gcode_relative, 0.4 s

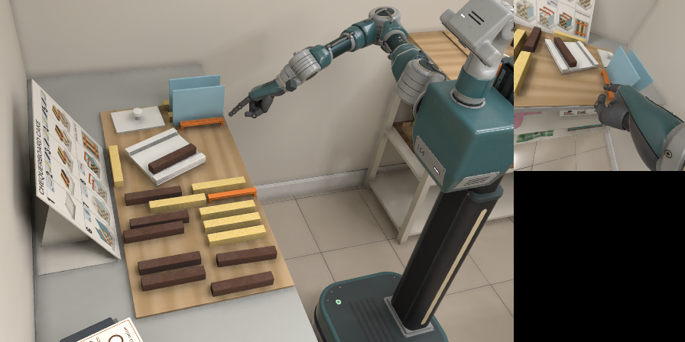R 403 -399 85, 12 18 -98, 86 -52 1, 0, tips 33 78 95, 25 128 112, 6 40 64, -10 38 59, -22 37 55. Base. Camera 907 832 1128, -29 -67 -68, -95 31 10

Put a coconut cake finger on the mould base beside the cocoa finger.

G91 G1 X-39.1 Y-71.5 Z-27.2 A-5.6 B3.5 C12.9 S0.0
M100 (index) 0.1 2.1 -1.6
